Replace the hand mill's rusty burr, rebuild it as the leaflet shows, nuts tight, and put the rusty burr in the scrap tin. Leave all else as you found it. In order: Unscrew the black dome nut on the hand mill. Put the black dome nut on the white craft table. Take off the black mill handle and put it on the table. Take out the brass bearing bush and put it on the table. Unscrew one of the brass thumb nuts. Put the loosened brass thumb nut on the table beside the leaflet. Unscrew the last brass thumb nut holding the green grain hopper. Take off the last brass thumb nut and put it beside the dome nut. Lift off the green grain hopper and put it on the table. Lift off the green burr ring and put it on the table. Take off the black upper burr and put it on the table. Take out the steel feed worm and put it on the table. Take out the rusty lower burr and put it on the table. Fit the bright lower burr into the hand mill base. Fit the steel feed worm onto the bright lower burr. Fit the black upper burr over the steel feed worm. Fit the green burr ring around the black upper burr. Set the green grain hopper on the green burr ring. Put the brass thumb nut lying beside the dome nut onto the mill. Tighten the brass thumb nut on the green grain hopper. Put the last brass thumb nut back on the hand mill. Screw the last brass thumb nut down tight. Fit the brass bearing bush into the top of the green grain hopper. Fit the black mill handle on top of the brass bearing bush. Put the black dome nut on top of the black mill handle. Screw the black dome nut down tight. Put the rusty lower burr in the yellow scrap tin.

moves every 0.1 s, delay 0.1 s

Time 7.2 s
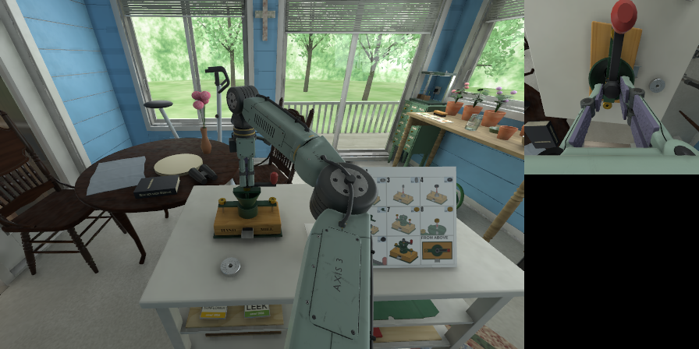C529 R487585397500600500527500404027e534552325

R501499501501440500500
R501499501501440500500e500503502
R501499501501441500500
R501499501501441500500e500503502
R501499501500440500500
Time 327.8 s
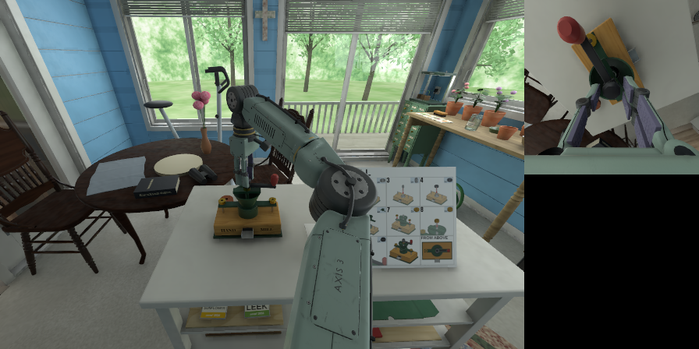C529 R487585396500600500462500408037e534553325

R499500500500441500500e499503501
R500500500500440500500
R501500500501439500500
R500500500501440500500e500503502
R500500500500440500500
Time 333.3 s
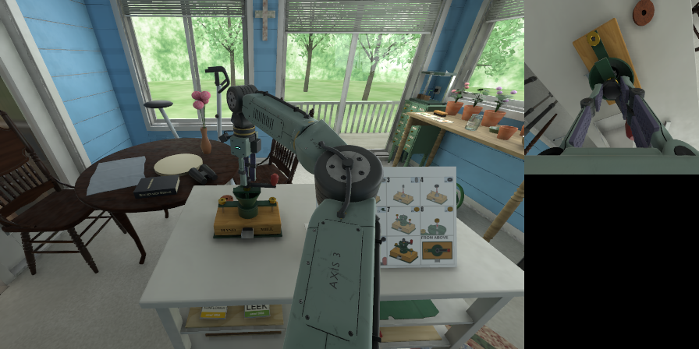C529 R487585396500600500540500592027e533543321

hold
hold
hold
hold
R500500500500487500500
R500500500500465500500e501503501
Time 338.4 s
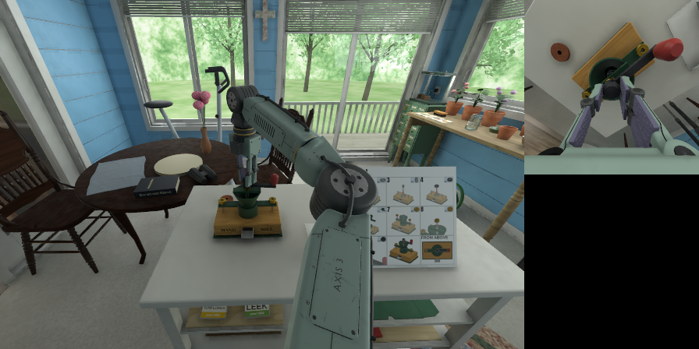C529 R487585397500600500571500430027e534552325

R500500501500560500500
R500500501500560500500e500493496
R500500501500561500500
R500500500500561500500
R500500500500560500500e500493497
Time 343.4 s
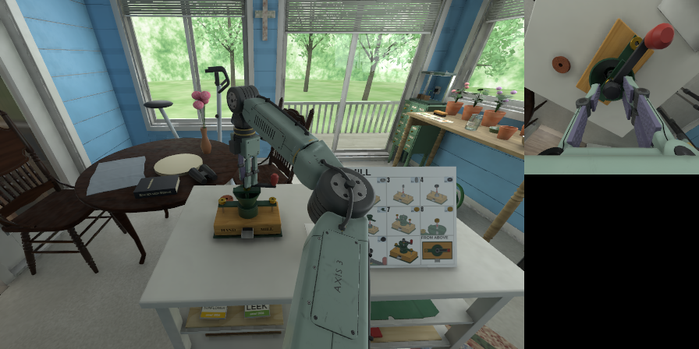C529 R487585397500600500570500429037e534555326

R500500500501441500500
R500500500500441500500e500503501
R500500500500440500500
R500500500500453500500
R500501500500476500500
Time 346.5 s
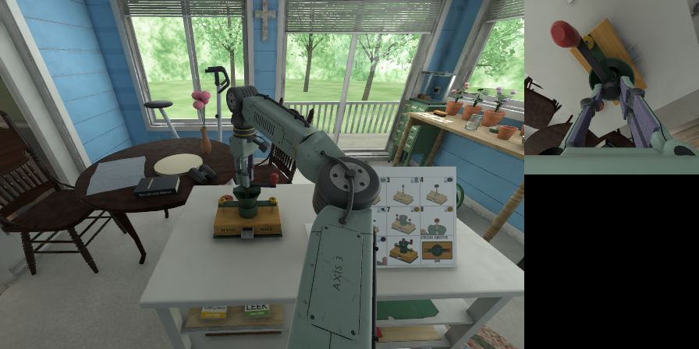C529 R487585397500600500436500423027e534549324

R500500501500559500500e499492496
R500500501500560500500
R500500501500560500500e499492495
R500500500500559500500
R500500500500559500500e498491496
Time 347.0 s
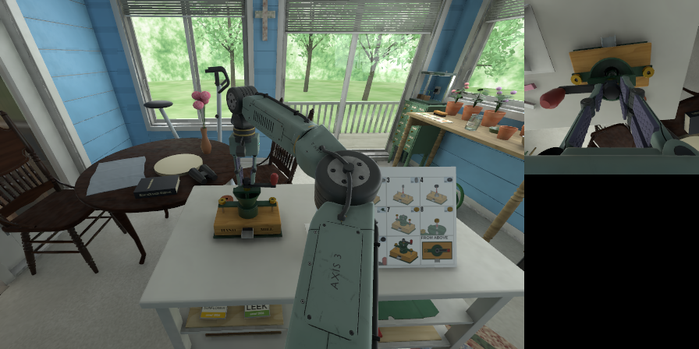C529 R487585396500600500402500518027e534545322

R500500500500559500500
R500500500501560500500
R500500500500560500500e502503501
R500500500500561500500
R500500500500560500500
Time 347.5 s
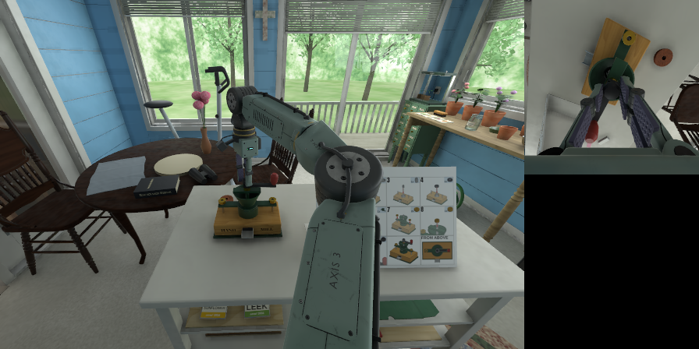C529 R487585396500600500467500594027e533543321

R500500500500560500500
R500500500500547500500e498494497
R500500500500524500500
R500500500500507500500
hold
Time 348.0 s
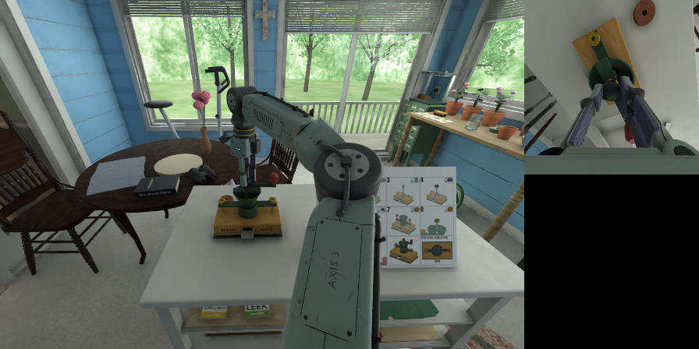C529 R487585397500600500540500592027e533542321

hold
R500500500500500500510
hold
hold
hold
hold
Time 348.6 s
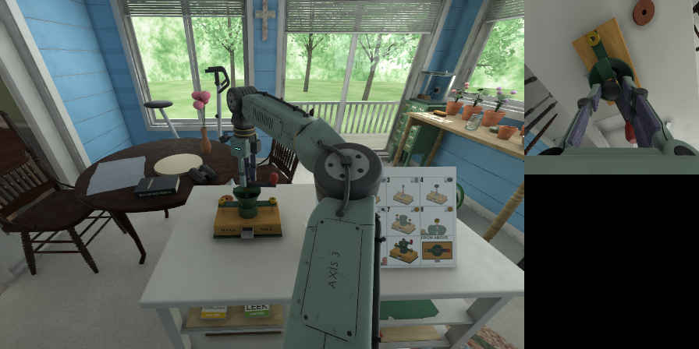C529 R487585396500600500540500592037e533541321

hold
R500500500500487500500
R500500500500465500500
R501500500500448500500e503507502
R500501500500440500500
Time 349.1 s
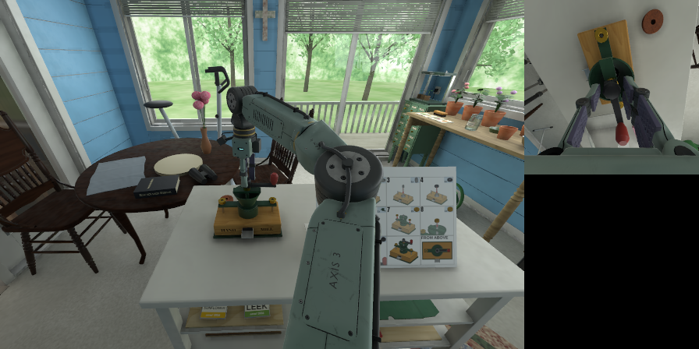C529 R487585396500600500510500599037e533543321

R500500500500440500500e502507502
R500500500500439500500
R501500500500440500500e501506503
R500500500500440500500
R500500500500441500500
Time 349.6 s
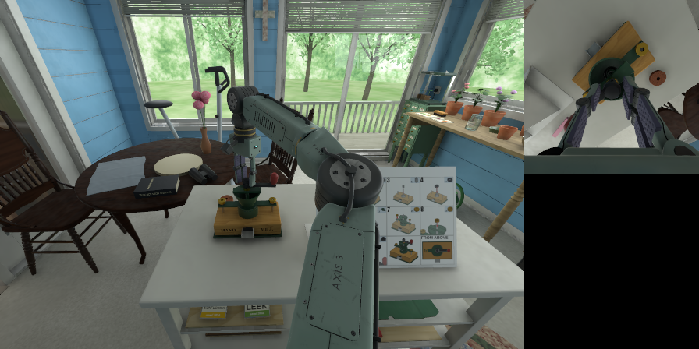C529 R487585396500600500418500557037e534547323

R500501500500441500500e500506503
R500501500500441499500
R500500500501440499500
R499500501500441500500e500505501
R500500501500440500500
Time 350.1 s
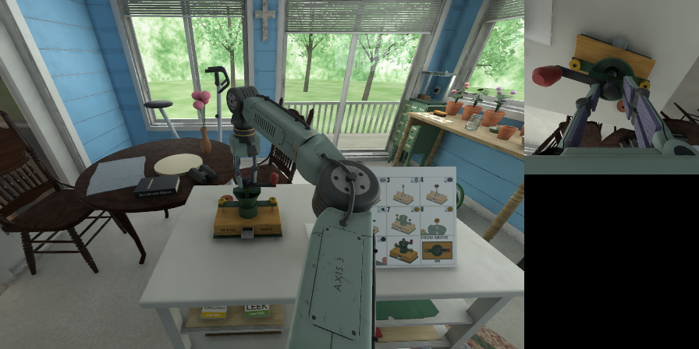C529 R487585396500600500410500457037e535551324

R500500500500441500500
R500500500500440500500e500505502
R500500500500441500500
R499500500500440500500e499503501
R499500500500440500500
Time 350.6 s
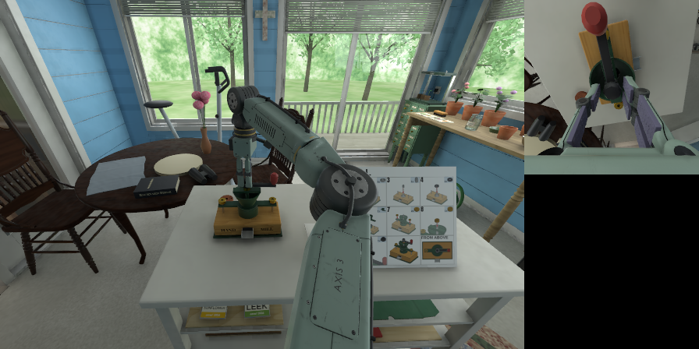C529 R487585397500600500492500400037e535553325

R500500500501440499500e501504501
R500500500501440500500
R500500500500439500500e500502501
R500500500500439500500
R500500500500441499500
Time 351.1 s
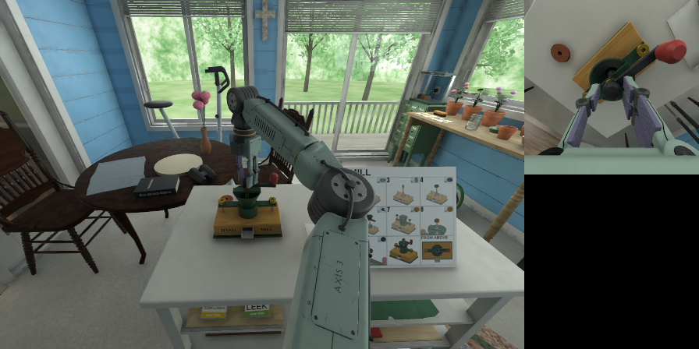C529 R487585397500600500583500444037e534555326

R500500500500440500500e500503500
R500500500500441500500
R501500500500453500500
R500500500500475500500
R500500500500493500500
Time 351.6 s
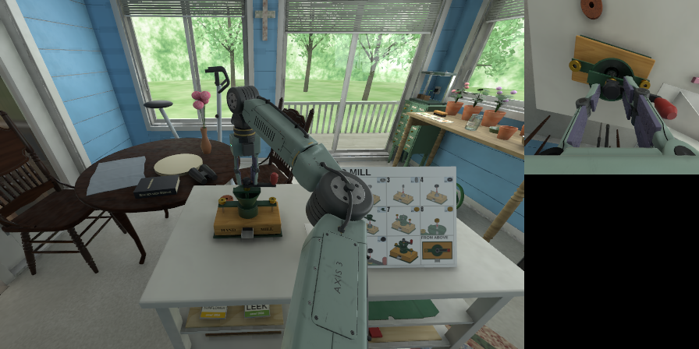C529 R487585397500600500594500534037e534557327

hold
hold
R500500500500500500463
hold
hold
hold
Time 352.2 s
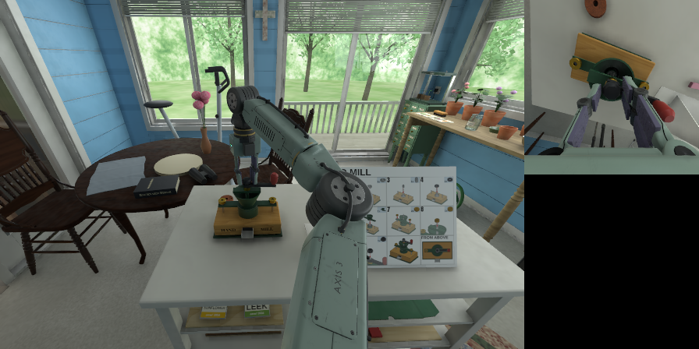C529 R487585397500600500593500537031e534557327

hold
hold
hold
hold
R500500500500513500500
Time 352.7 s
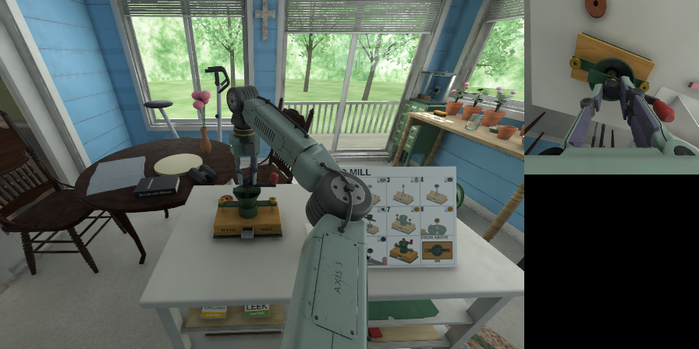C529 R487585397500600500593500537027e534557327

R500500500500535500500e501496498
R500500500500552500500
R500500500500557500500e500495499
R500500500500558500500
R500500500500558500500e500496499
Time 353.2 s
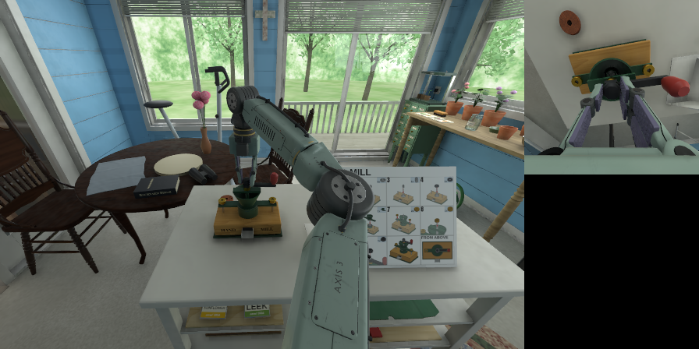C529 R487585397500600500597500476027e534556326

R500500500500558500500
R500500500500558500500e500494498
R500500500500559500500
R500500500500558500500e500495498
R500500501500559500500
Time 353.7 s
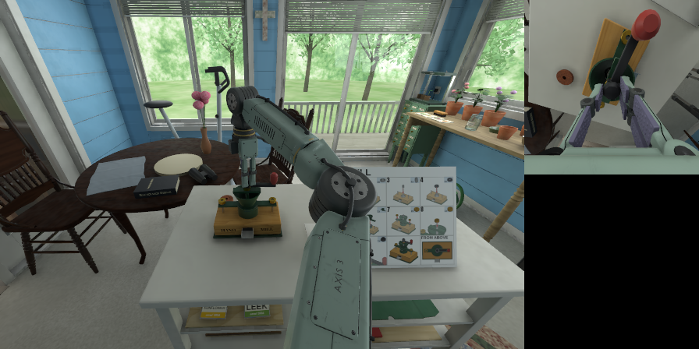C529 R487585397500600500530500405027e535554326

R500500501500558500500e500495497
R500500501500558500500
R500500501500558500500e500494497
R500500501500558500500
R500500501500558500500e501495496
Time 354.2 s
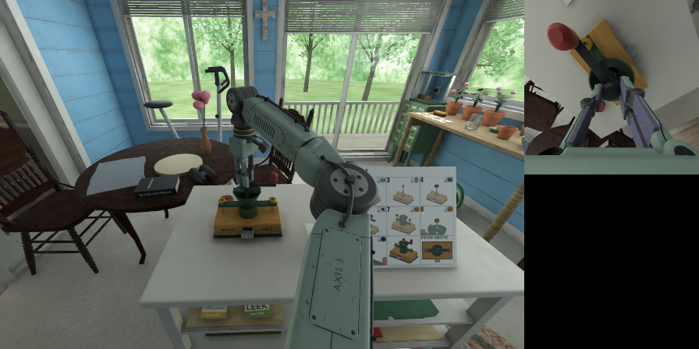C529 R487585397500600500434500425027e534552325

R500501501500559500500
R500501501500558500500e500493496
R500501501501555500500
R500500501501548500500
R500500501500543500500e500495497
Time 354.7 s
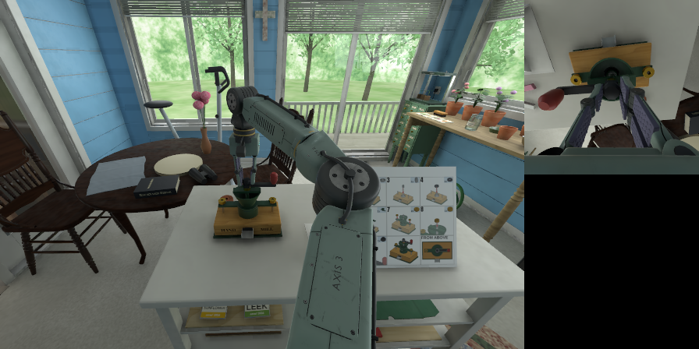C529 R487585397500600500401500517027e534549324

R500500501500542500500
R500500500500541500500
R500500500501541500500e500494498
R500500500500533500500
R500500500500519500500
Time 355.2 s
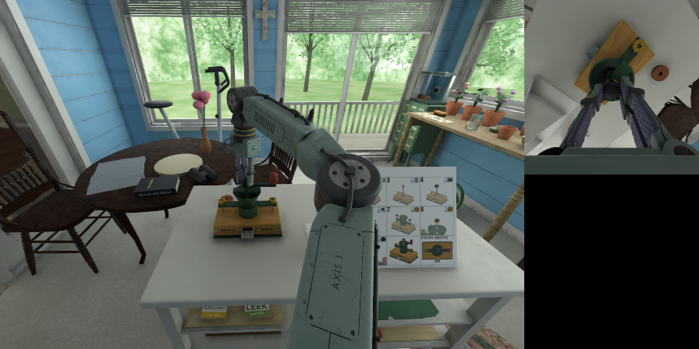C529 R487585396500600500437500578027e534547323

hold
hold
R500500500500501500540
R500500500500501500540
R500500500500501499540
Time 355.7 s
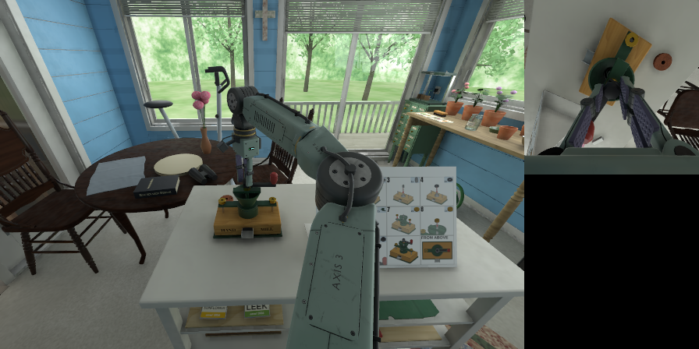C529 R487585396499600500450500587028e534546322

R500500500500501499540
R500500500500500500533
hold
hold
hold
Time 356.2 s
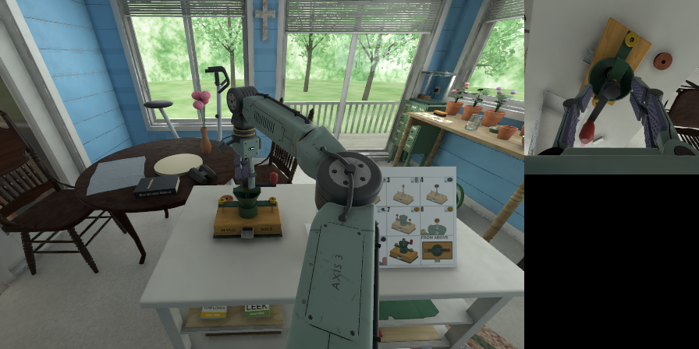C529 R487586396500600500451500587067e534546322

R500498501
R499487502501499498500
R496476506503497495500
R486476517505495493500
R478485529505494492500
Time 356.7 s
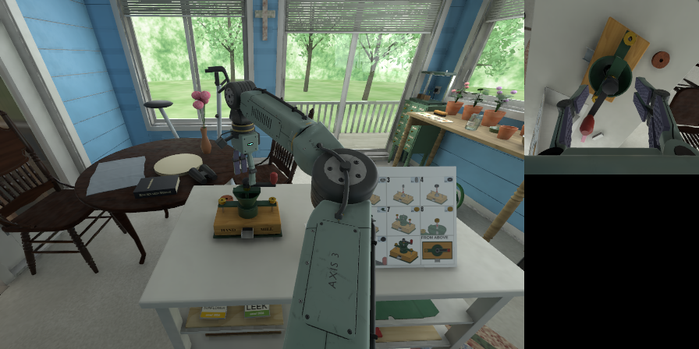C529 R486581398503600502449500586074e531544323

R471506539506493490500e439505516
R467524544507492489500e435515515
R468538543509491489500
R471545540509491489500
R474550536510491489500
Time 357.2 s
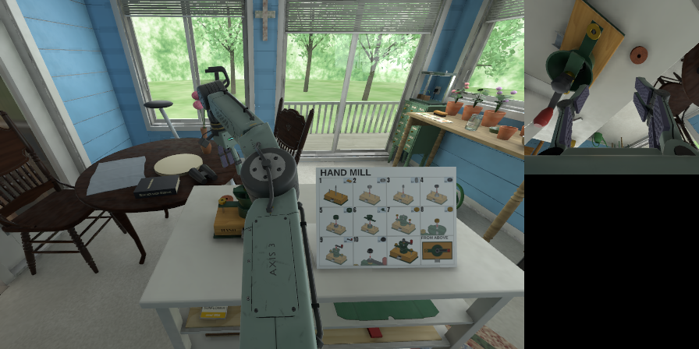C529 R473585416518598513439500579074e502549330

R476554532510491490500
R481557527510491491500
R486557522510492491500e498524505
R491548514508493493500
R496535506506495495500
